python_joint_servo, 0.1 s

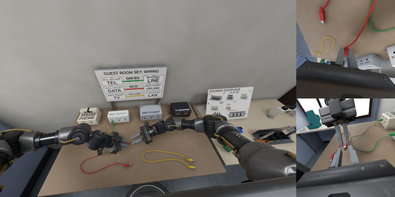R joints 51 21 -96 80 -19 31 -143, 412 63 961, -25 93 -27, 97 26 0, 23. L joints 58 43 -97 118 -35 -25 66, 398 110 957, 15 -56 -82, 97 26 0, 12. Torso joints 922. Base. Camera 132 -8 1621, 71 -7 -70, -10 -99 0
right.servo_j([0.896, 0.373, -1.672, 1.388, -0.332, 0.543, -2.497])
right.gripper.move(0.023)
left.servo_j([1.008, 0.757, -1.685, 2.060, -0.604, -0.440, 1.149])
left.gripper.move(0.012)
torso.move(0.922)
base.move(0.000, 0.000, 0.000)

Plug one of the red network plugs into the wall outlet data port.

right.servo_j([0.890, 0.353, -1.674, 1.384, -0.327, 0.520, -2.500])
left.servo_j([1.008, 0.756, -1.685, 2.060, -0.605, -0.441, 1.149])
left.gripper.move(0.000)
